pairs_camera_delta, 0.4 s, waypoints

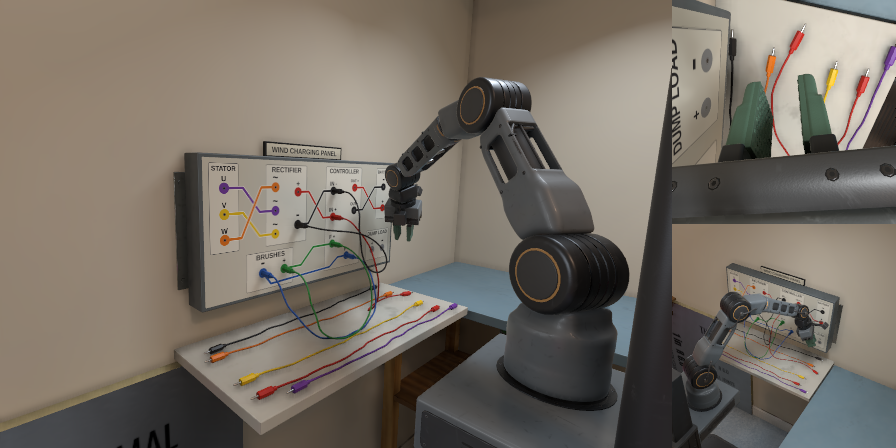R 198 29 1078, 11 85 51, 92 10 -38, 24. Base. Camera 378, 3 -99 -15

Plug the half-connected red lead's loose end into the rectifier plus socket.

position x=+17 y=+75 z=+33 rotation rx=+0.8 ry=+21.9 rz=+3.2
